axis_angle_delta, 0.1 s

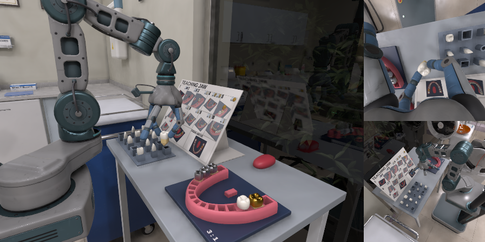R 426 87 130, -7 -5 -100, 80 60 -8, 160, tips 0 -126 136, 21 0 158, 0 125 137, -22 0 158. Base. Camera 142 -542 383, 46 83 -30, 87 -49 0

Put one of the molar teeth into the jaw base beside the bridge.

position: 2.2 -6.0 0.3; rotation: -0.01 -0.02 -1.00 10.2; index: -1.3 0.0 -0.6; middle: 0.0 0.1 -0.1; ring: 1.2 0.0 -0.5
base: 0.0 0.0 0.0
